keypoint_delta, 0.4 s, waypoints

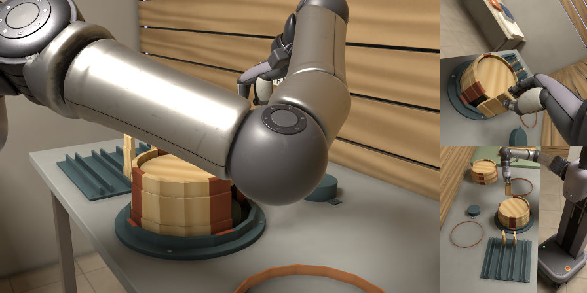R 54 176 710, -5 100 6, -69 -7 72, 4, tips 13 31 104, 20 47 106, 5 47 105, -8 36 47. Base. Camera 380, 0 29 96, 100 0 0

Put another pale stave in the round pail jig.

R493566503496499503497499490t501511496i498493498m500494497r500500500 B500500500
